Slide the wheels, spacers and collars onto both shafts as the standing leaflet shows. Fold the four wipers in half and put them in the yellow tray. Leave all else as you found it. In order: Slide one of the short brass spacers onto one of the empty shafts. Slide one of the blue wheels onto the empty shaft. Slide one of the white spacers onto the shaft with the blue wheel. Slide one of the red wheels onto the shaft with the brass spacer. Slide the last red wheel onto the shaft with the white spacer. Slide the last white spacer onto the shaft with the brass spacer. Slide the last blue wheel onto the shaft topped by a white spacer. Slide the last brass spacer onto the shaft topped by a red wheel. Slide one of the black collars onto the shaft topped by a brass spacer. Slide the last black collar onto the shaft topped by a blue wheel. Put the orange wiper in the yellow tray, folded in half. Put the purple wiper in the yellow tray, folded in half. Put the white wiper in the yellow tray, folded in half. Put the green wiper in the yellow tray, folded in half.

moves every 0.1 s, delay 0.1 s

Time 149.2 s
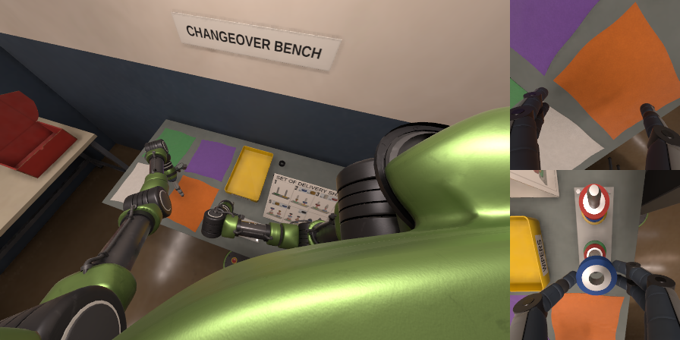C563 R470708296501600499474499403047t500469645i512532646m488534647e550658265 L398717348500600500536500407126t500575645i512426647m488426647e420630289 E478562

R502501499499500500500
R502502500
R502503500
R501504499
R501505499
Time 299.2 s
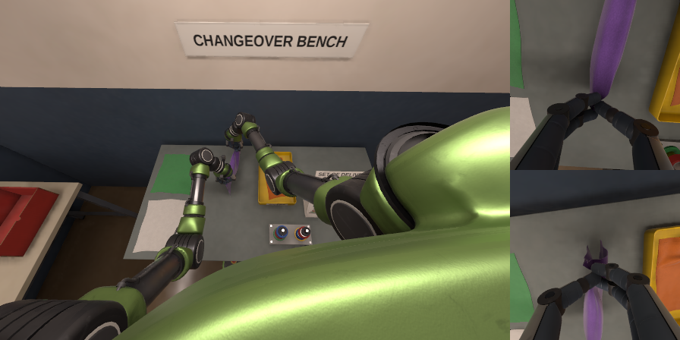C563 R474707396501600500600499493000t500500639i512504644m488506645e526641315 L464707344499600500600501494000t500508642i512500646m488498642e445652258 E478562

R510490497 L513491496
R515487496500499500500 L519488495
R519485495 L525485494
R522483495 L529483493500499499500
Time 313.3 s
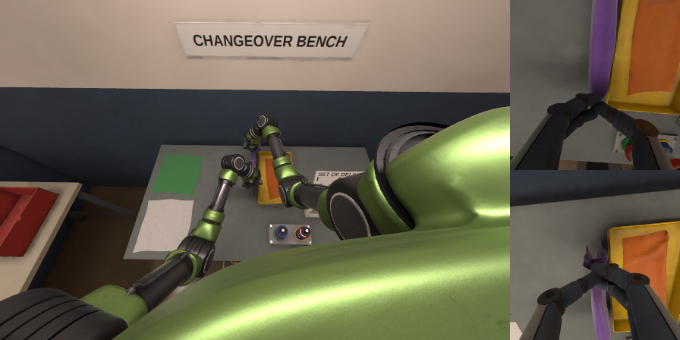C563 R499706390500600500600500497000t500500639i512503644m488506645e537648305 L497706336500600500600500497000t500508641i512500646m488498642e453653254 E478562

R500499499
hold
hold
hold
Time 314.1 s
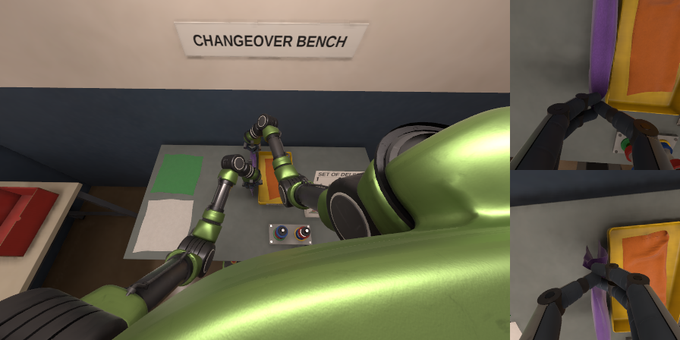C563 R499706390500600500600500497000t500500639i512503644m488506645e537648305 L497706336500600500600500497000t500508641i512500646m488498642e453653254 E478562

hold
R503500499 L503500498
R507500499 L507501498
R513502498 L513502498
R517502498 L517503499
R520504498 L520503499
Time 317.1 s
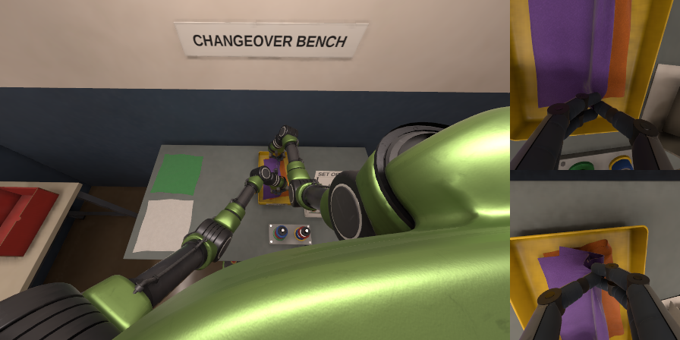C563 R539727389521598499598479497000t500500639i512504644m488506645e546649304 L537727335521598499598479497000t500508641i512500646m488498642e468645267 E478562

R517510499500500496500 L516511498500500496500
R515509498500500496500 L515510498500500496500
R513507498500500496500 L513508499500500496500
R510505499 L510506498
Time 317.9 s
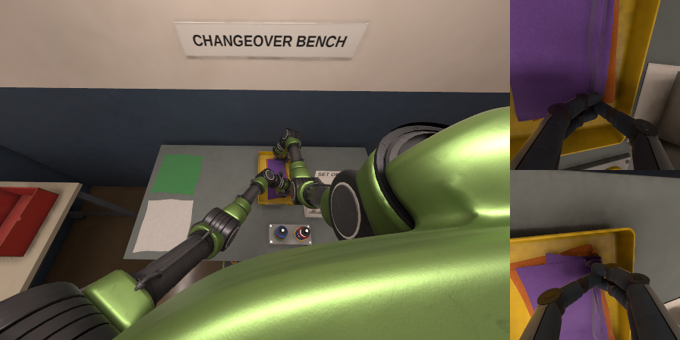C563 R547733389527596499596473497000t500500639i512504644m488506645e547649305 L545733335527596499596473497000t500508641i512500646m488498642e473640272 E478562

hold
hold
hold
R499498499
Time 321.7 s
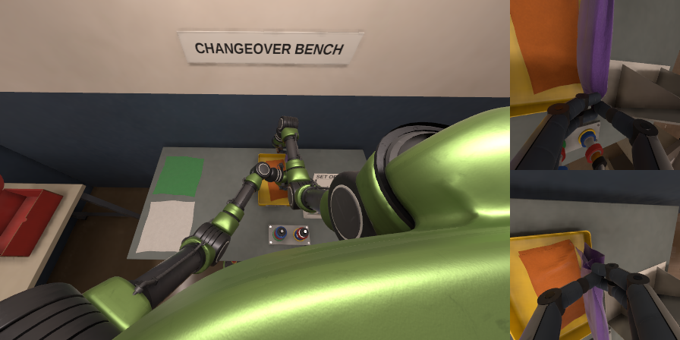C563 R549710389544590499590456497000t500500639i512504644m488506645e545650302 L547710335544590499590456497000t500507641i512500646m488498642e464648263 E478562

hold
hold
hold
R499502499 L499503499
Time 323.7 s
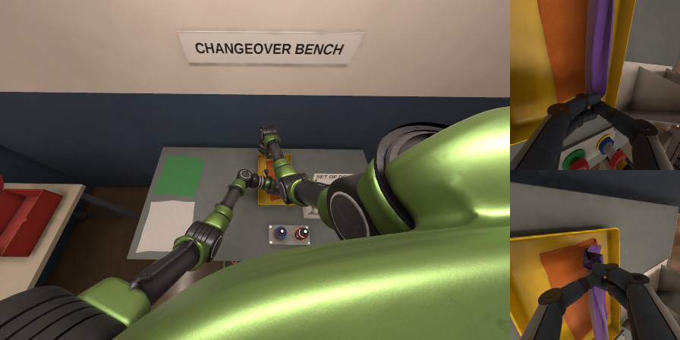C563 R533725389555583498583445497000t500500640i512504644m488506645e536647308 L531725335555583498583445498000t500507641i512500646m488498642e458648265 E478562

R480506499500500497500 L480507499500500496500
R480506499500500497500 L480506499500500497500
R481505499500500497500 L480506499500500497500
R482504499500500497500 L482504499500501497500
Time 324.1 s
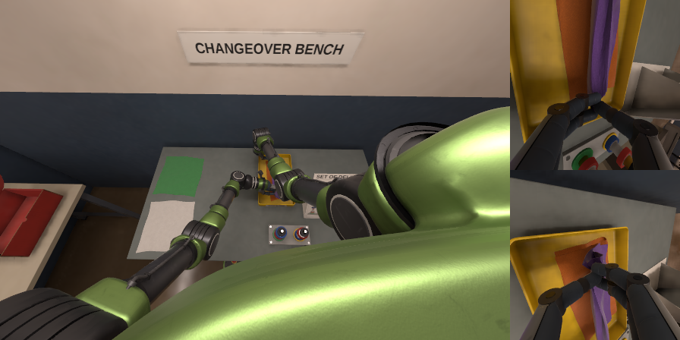C563 R527728389559581498581441497000t500500640i512504644m488506645e532644312 L525728335559581498581441498000t500507641i512500646m488498642e455648266 E478562

R484503499 L484504498
R487502499500500498500 L488502498500500498500
R491501499 L491502499
R495500498 L495500499
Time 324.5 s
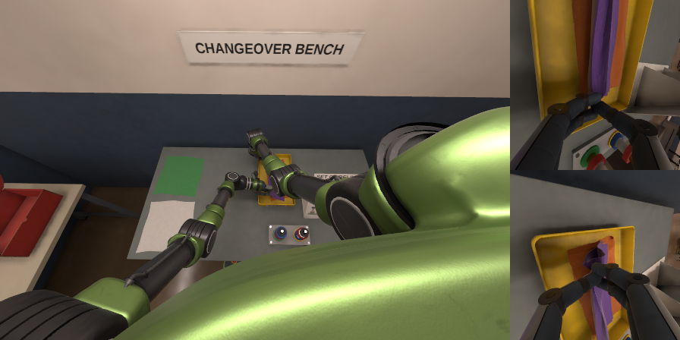C563 R522729389561579498579439497000t500500640i512504644m488506645e529642314 L520729335561579498579439498000t500507641i512500646m488498642e454648267 E478562

hold
hold
hold
L499499498m500509495
R499498499t500508495i500491495m500489493 L498498498t500488494i500513492m500503498
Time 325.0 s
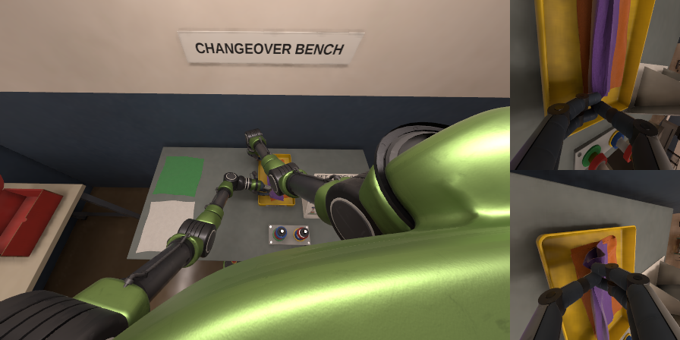C563 R521729389561579498579439497000t500500640i512504644m488506645e528642314 L519729336561579498579439498000t500507641i512500646m488498642e454648267 E478562

R498497499t500492502i500505500m500503499 L497497498t500502501i500495498m500492503
R497496499t500480505i500515502m500513501 L497496499t500512504i500482500m500484505
R496495499t500478506i500517503m500515502 L496496499t500515504i500480500m500483504
R495494499t500484505i500513503 L495495499t500514504i500482502m500487503
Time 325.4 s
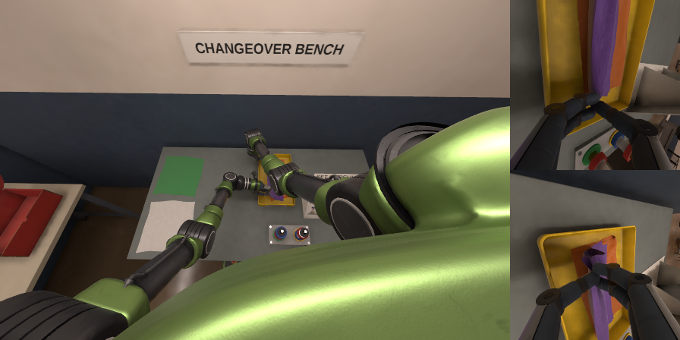C563 R520729389561579498579439497004t500490643i512511645m488511645e528642314 L518729336561579498579439498005t500512643i512492645m488488645e453648266 E478562

R493491499500500501500t500493502m500506501 L493492498501500502500t500506501i500491501m500494501
R492489499500500504500 L492490498501500504500i500497500
R491486498500500507500 L491486498500500507500
R492483498500500510500 L491483499500500510500i500501500
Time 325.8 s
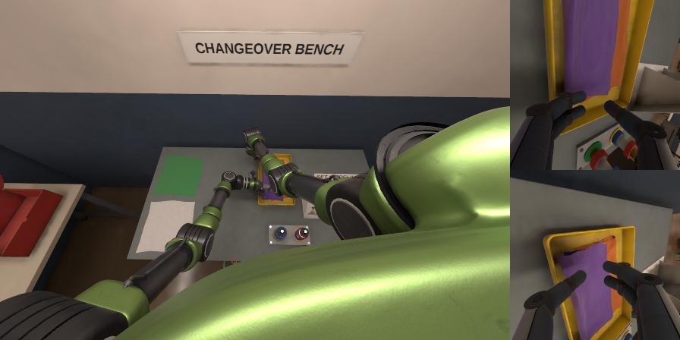C563 R518726390559581498580441497024t500479646i512520647m488520646e529643313 L516726336559581498581441497025t500522645i512479646m488480647e452650262 E478562

R492480498500500513500 L492479499500501513500
R493477499501500515500 L493477499500501515500
R494475499501500517500 L494474499500500517500
R495473499500500517500 L495474499500500517500
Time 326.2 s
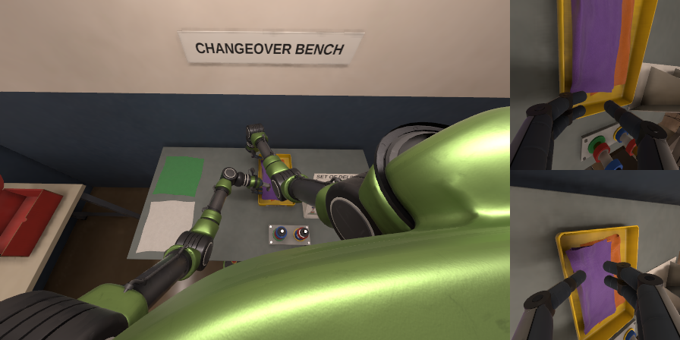C563 R515720390546589499589454497024t500479646i512520647m488520646e533646308 L513720336546589498589454497025t500521645i512480646m488480647e451652257 E478562

R496474498500500517500 L497474499501500517500
R498476499500500515500 L497477499501500515500
R499483498500500511500 L498482499500499512500
R500488499500500507500 L499488499500500507500
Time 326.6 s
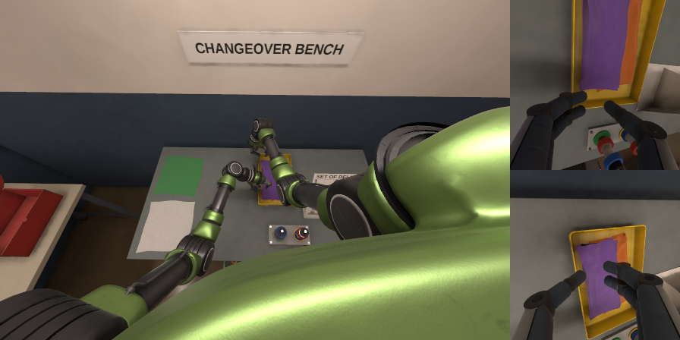C563 R513712390530595499595470497024t500479646i512520647m488520646e536648306 L511713336530595499595470497025t500522645i512480647m488480647e452653255 E478562

hold
L500497499500500501500
hold
hold
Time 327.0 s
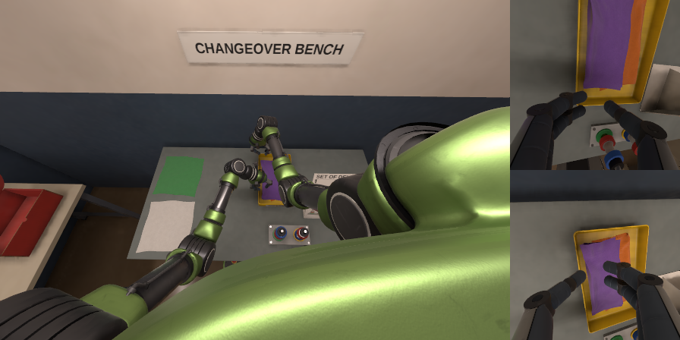C563 R513710390524597500597476497024t500479646i512520647m488520646e537648305 L511710336524597499597476497025t500522645i512480647m488480647e453653255 E478562

hold
B501502500
B502510502
B505521504
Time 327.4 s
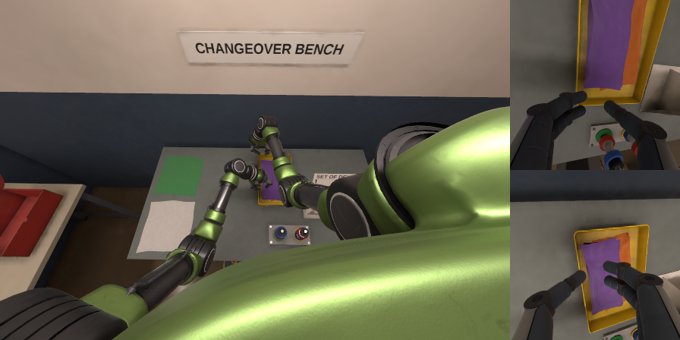C563 R513710390524597499597476497024t500479646i512520647m488520646e537648305 L511710336524597499597476497025t500522645i512480646m488480647e453653255 E478562

B508533506
B510544508
B512553510
B514560511
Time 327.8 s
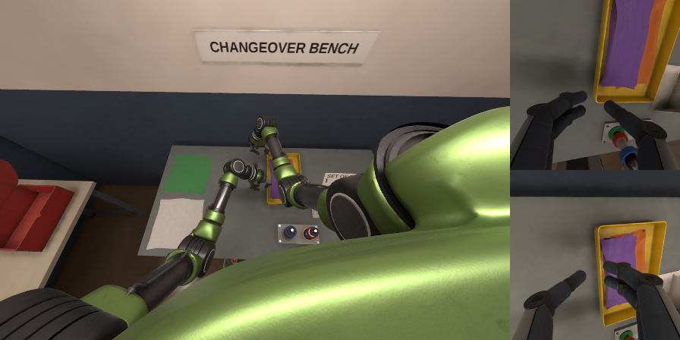C563 R511710389524597499597476497024t500479646i512520647m488520646e535648305 L509710336524597499597476497025t500522645i512480646m488480647e451653254 E478562

B515564512
B515567512
B515567512
B515566512
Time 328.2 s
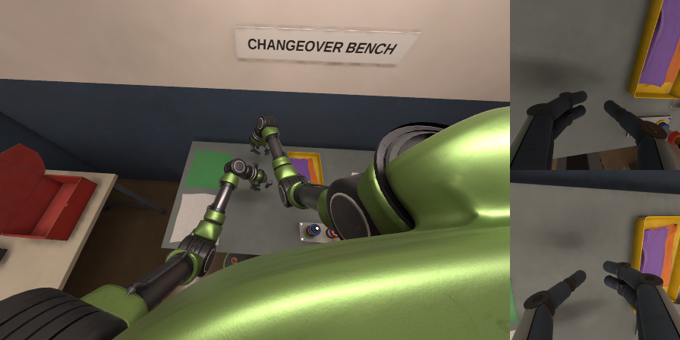C563 R513710390524597499597476497024t500479646i512520647m488520646e537648305 L511710336524597499597476497025t500522645i512480647m488480647e453653255 E478562

B515563512
B514558511
B512551509
B509542508
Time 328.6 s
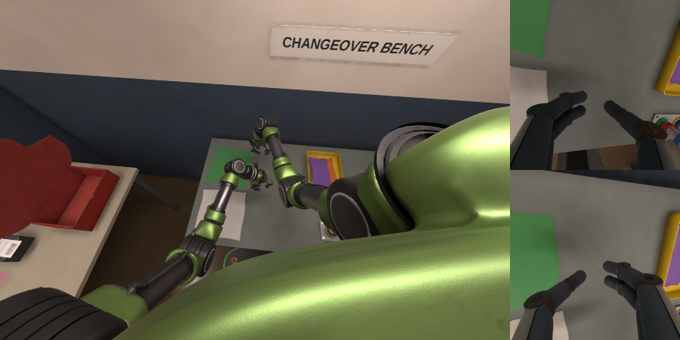C563 R514710390525597499597475497024t500479646i512520647m488520646e539648305 L512710336525597499597475497025t500522645i512480647m488480647e455653255 E478562

B507531506
B505520504
hold
hold
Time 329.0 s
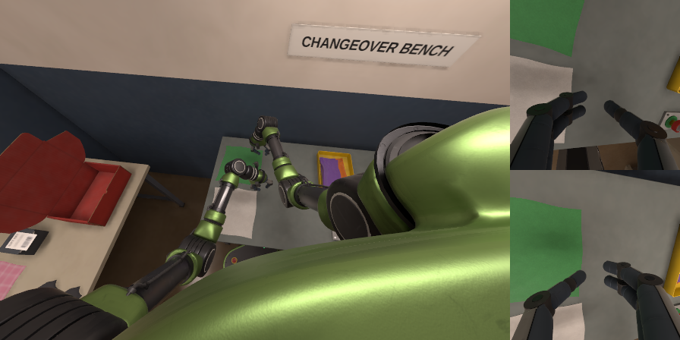C562 R514709390525597500597475497024t500479646i512520647m488520646e539648305 L512710336525597499597475497025t500522645i512480647m488480647e455653255 E478562

hold
hold
R498499499
hold
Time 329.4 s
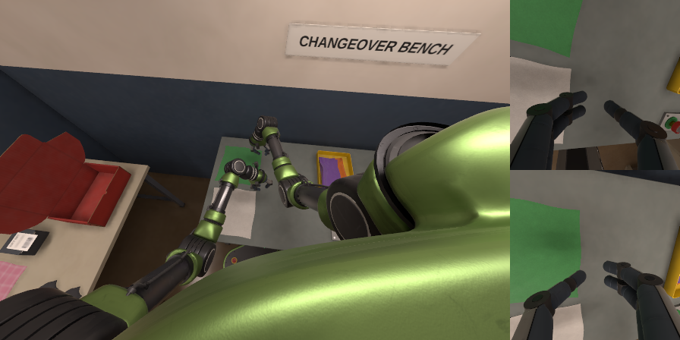C563 R512710390524597499597476497024t500479646i512520647m488520646e536648305 L511710336524597499597476497025t500522645i512480647m488480647e452653255 E478562

L497499498
hold
hold
hold
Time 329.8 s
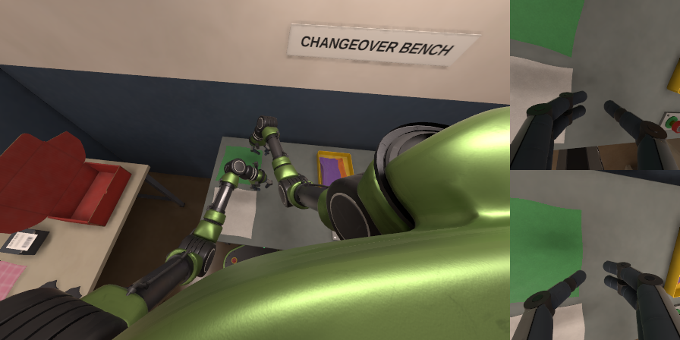C563 R513710390525597499597475497024t500479646i512520647m488520646e537648305 L511710336524597499597476497025t500522645i512480647m488480647e454653255 E478562

hold
hold
hold
hold
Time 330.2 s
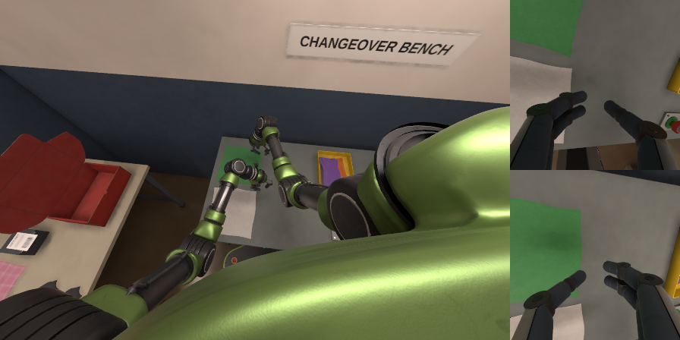C563 R513710390524597499597476497024t500479646i512520647m488520646e537648305 L511710336524597499597476497025t500522645i512480647m488480647e453653255 E478562

hold
hold
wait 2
R495501489500500501500t500493500i500507500m500507500 L494502495500501501500t500508500i500492500m500492500
R489504480500501502500t500490500i500510500m500510500 L487504490500501502500t500510500i500490500m500490500
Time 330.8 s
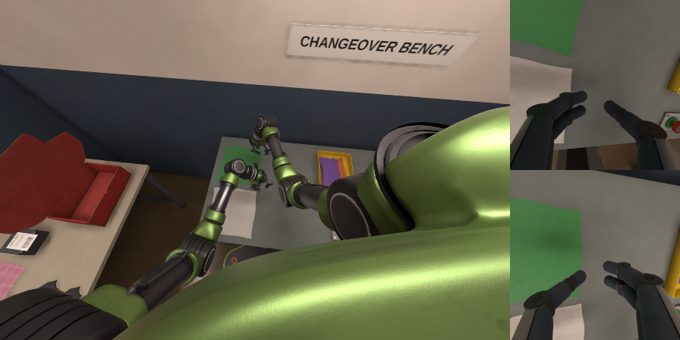C563 R513710389524597499597476497026t500478646i512521647m488521646e537648305 L511710336524597499597476497027t500523645i512479647m488479647e453653255 E478562

R480508469500501504500 L478508479501502503500
R474510464500502505500 L471511469501502504500t500504500
R470513460500502505500 L466513462501502505500
R469514459500502505500 L465514461500502506500
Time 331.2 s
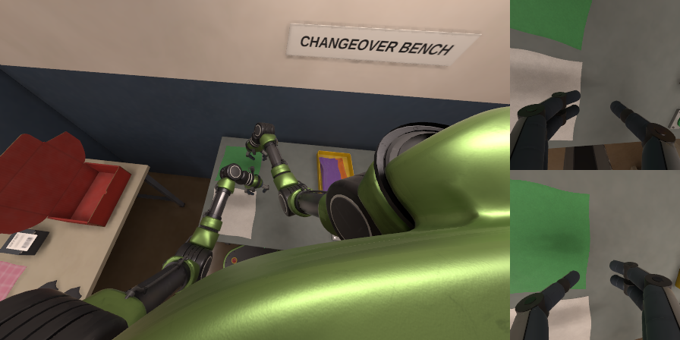C563 R505713379519598499598480495044t500469646i512530647m488530646e537652296 L502713328520598499598480495044t500531645i512471647m488470647e449655246 E478562

R468514460501502506500 L465514460500502506500
R469514460501502506500 L465515461500502506500
R469514461500502506500 L465515461500502506500
R469514460500502506500 L466514461500502506500
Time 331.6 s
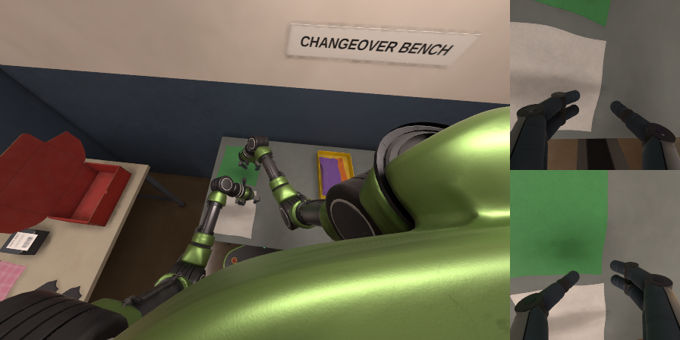C563 R495718368514599500599486493044t500469646i512530647m488530646e538655288 L491718317514599499599486493044t500531645i512470647m488470647e446657236 E478562

R469514460500502506500 L466514460500502506500
R470515459500502506500 L466514460500502506500
R470514460501502506500 L465514460500502506500
R470514461501502506500 L466514461500502506500
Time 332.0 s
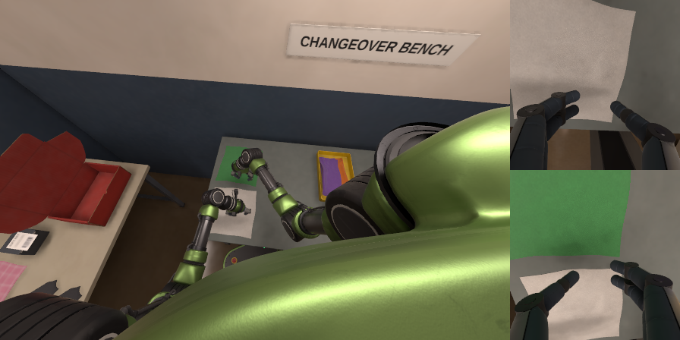C562 R483723353507600499599493490044t500469646i512530647m488530646e540657278 L478723302507600500599493490044t500531645i512470647m488470647e442657220 E478562

R473512465501502506500 L470513465500502505500
R477511469500502505500 L474511470500502505500
R482508476 L480509477
R487506482500501503500 L485506483500501503500
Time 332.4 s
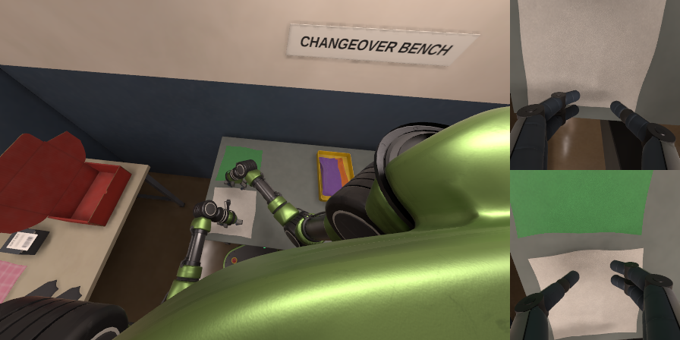C562 R474727343502600500599498488044t500469646i512530647m488530646e542657273 L468727292502600500599498488044t500531645i512470647m488470647e442656210 E478562

R492503490 L492504489
hold
R500500498
hold
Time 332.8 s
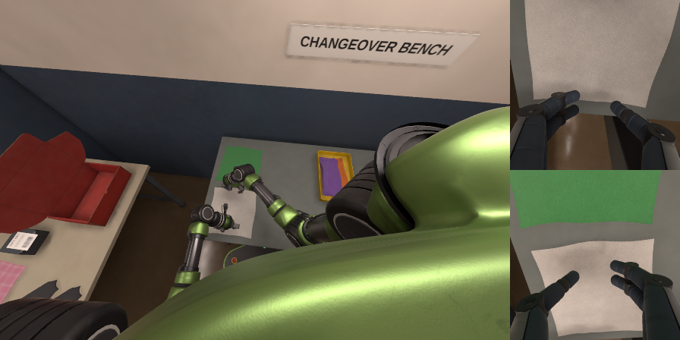C562 R472728340500600500599500488044t500469646i512530647m488530646e543657272 L466728290500600500599500487044t500531645i512470647m488470647e442656208 E478562

hold
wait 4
L501500500
hold
hold
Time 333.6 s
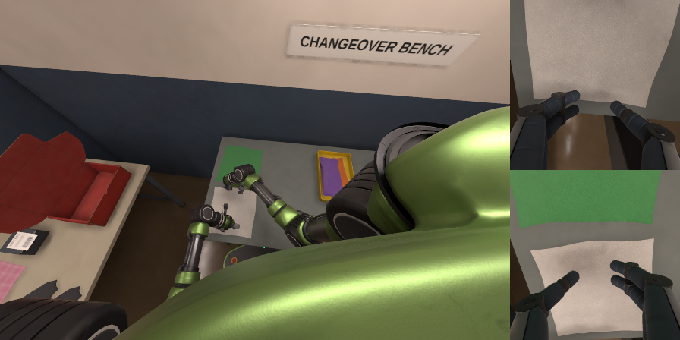C562 R472728340500600500599500488044t500469646i512530647m488530646e543657271 L466729290500600500599500487044t500531645i512470647m488470647e442656208 E478562

hold
R499507501500501499500 L498506501501501501500
R497514503 L496513503
R496521504 L494521504
R496524504 L494524504
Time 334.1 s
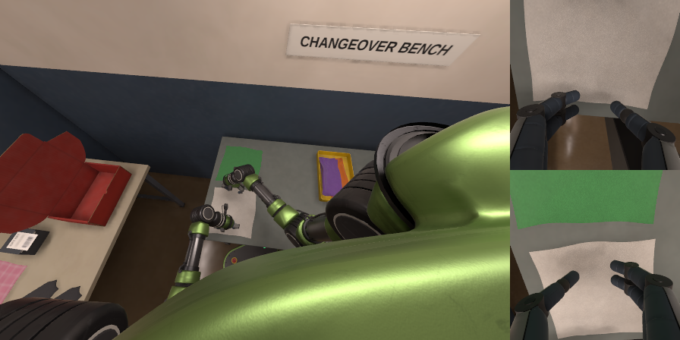C562 R472730341501600500599499487044t500469646i512530647m488530646e542657273 L465730290499600500599501487044t500531645i512470647m488470647e442656209 E478562

R497524502 L496525503
R498523501 L498523502
R499518500 L499519500
R500515499500500500500 L500514499
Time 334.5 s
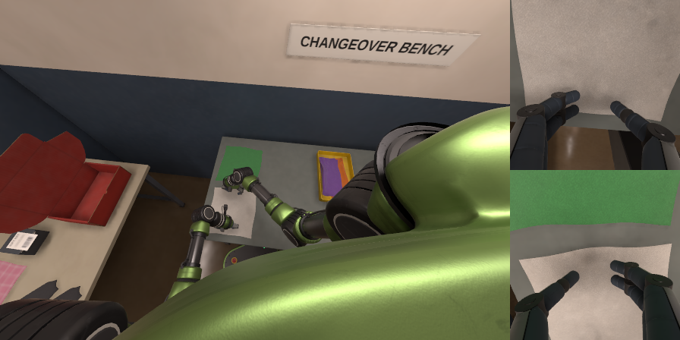C562 R470739342501600500599499487044t500469646i512530647m488530646e539657276 L464740292499600500599501487044t500531645i512470647m488470647e443656212 E478562

R501510499 L500510499
R501507499 L500507499
R500504500 L500505500
R500504500 L501503499
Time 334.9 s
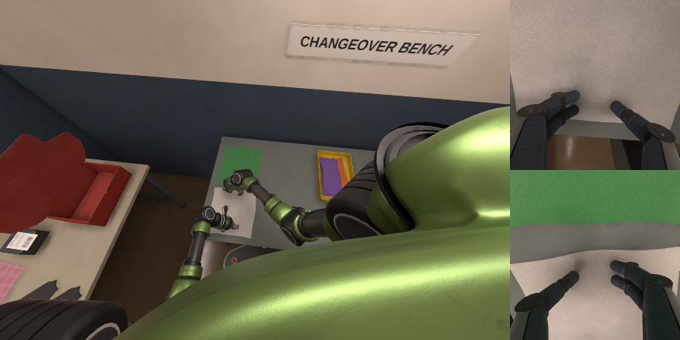C562 R471743342501600500599499487044t500469646i512530647m488530646e538657277 L463743292499600501599501487044t500531645i512470647m488470647e443657213 E478562

L501502499
R501503499 L501502499
Lm500501500
hold
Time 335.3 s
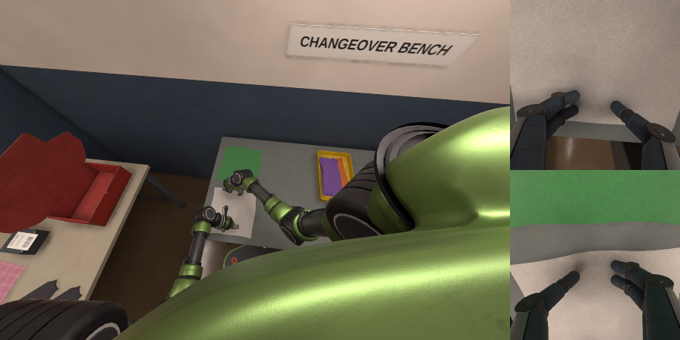C562 R470744343501600500599499487044t500469645i512531647m488530646e538657278 L463744292499600501599501487044t500531645i512470647m488469646e443657214 E478562

hold
Rt500505500i500495500m500495500 L500502499t500495500i500505500m500505500
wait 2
Rt500499500i500499500m500495500 Lt500495500i500505500m500505500
Rt500498500m500495500 Lt500495500i500505500m500505500
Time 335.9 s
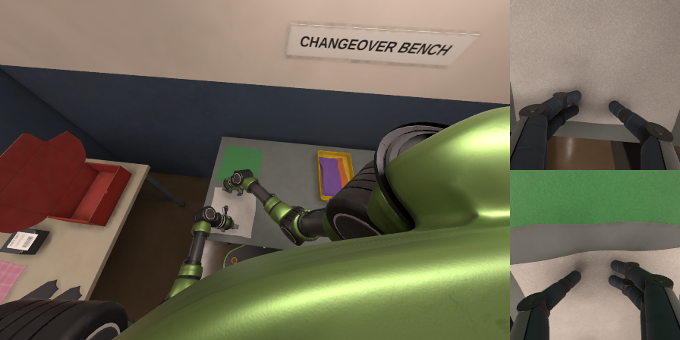C562 R470744343501600500599499487039t500472646i512530647m488526646e538657278 L463744292499600501599501487039t500527646i512473647m488470647e443657214 E478562

Lt500495500i500505500m500501500
Rm500495500 Lt500495500i500506500
Rm500495500 Lt500495500
Rt500501500m500499500 Lt500494500i500502500
Rt500512497i500491498m500491497 Lt500494500i500502499
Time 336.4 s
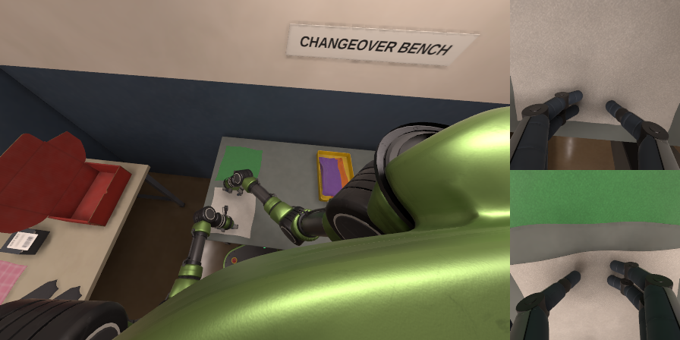C562 R470744343501600500599499487039t500471645i512530647m488524647e538657278 L463744292499600501599501487034t500523646i512474647m488470647e443657214 E478562

Rt500523492i500482495m500482494 Lt500494500
Rt500530487i500475492m500475491 Lt500493499
Rt500524489i500476492m500479492 Li500501500
Rt500515494i500483495m500485495 Lt500493499
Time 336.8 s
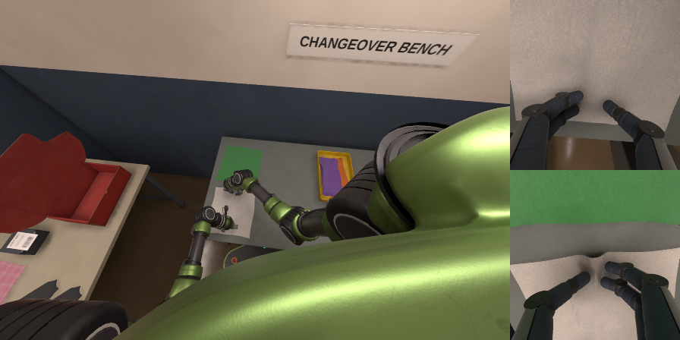C562 R470744342501600500599499487000t500495637i512512642m488507641e537657278 L464743292500600501599500487030t500520646i512476646m488470647e443657214 E478562

Rt500508498i500489498m500489497 L499503499500500501500
Rt500508498m500489497 Lt500494500
Rt500510496i500489496m500488496 Lt500494500
Rt500511495i500488495m500487495
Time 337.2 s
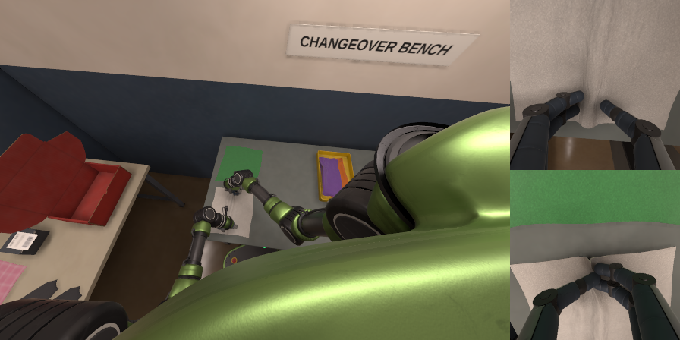C562 R470744342501600500599499487000t500498637i512507642m488504642e538657278 L464744292499600501599501487025t500516646i512476647m488471647e443657214 E478562

Rt500512494i500487494m500486494 L498503499t500493499
Lt500493499
Rt500513493i500487494m500485493 Lt500493499
Ri500487494 Lt500493499
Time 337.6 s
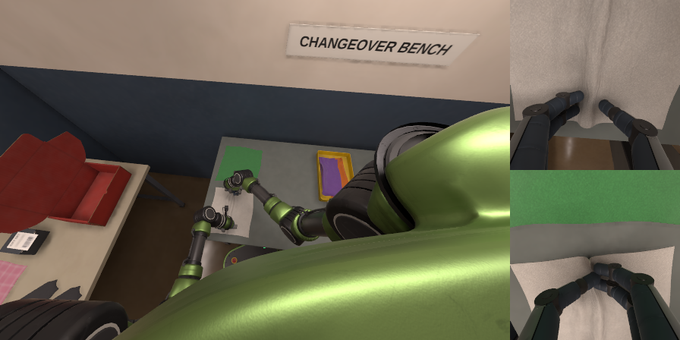C562 R470744342501600500599499487000t500498638i512506643m488503643e537657278 L464743292500600500599500487022t500512646i512476647m488471647e442657214 E478562

Lt500493499
Rt500514493i500486494 Lt500492499
Rm500484493 Lt500492499
Ri500486493 Lt500492499
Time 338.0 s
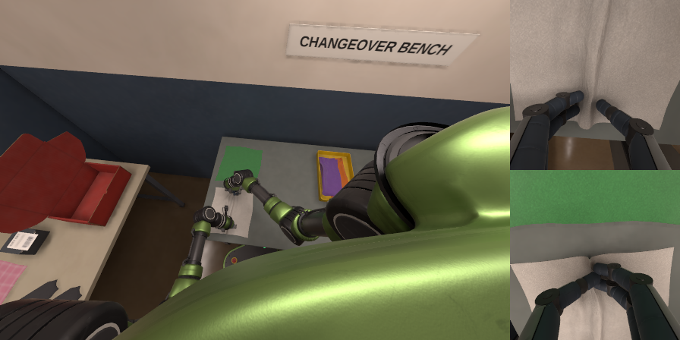C562 R470744342501600500599499487000t500499639i512506644m488503643e537657278 L464743292500600501599500487019t500509647i512476647m488471647e442657214 E478562

Rt500514492m500483492 Lt500495498i500501500m500501500
Rt500515491i500485492 Lt500486493i500510497m500510498
Rm500483491 Lt500476486i500519494m500519495
Lt500472481i500524491m500524492
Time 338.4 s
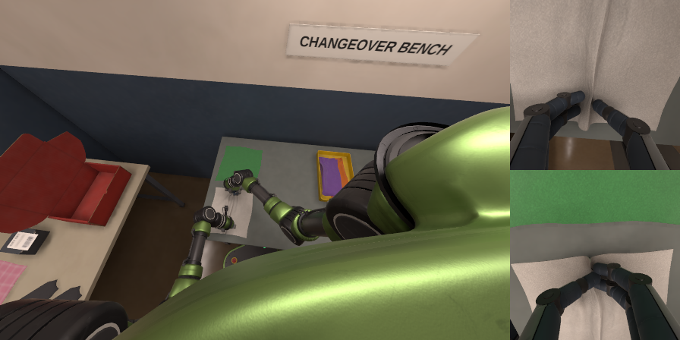C562 R470744342501600500599499487000t500499639i512506644m488503644e538657278 L463744292499600501599501487000t500497642i512483645m488476645e443657214 E478562

R500502500 Lt500480486m500521493
Li500519493
hold
hold
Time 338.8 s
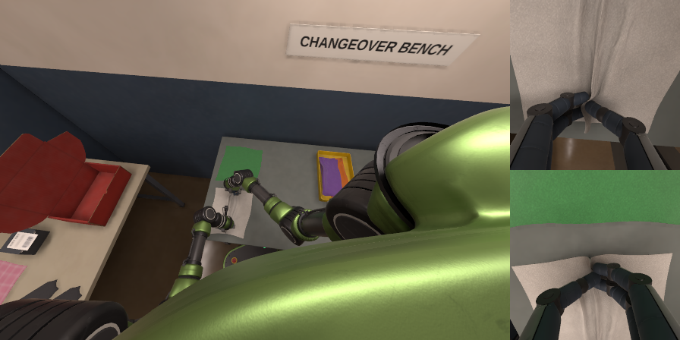C562 R470744342501600499599499487000t500499639i512506644m488503644e538657278 L463744292499600501599501487000t500495640i512483645m488481644e443657214 E478562

hold
Li500520492
R500503500
hold
L500502499
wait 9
R500501500 L500500499
R500499500 L500498499
R500497500 L500496499
R500496500 L500494499
